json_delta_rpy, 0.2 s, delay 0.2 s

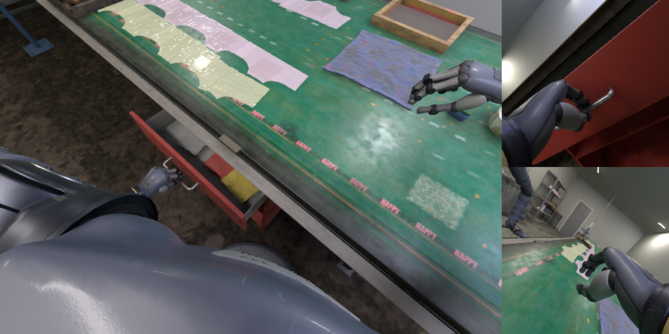R 566 -197 1012, 6 57 -82, 8 82 57, 21, tips 15 29 124, 23 65 125, 6 65 125, -10 40 66, -21 39 60. L 307 394 651, 62 -24 -75, -70 26 -66, 0, tips 15 -39 122, 22 -52 124, 6 -51 123, -10 -43 56, -22 -42 51. Base. Head 22 62. Camera 110 26 1348, 43 18 -88, 38 -93 0

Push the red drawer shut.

{"left": {"position": {"x": 10.8, "y": -4.0, "z": 0.1}}}
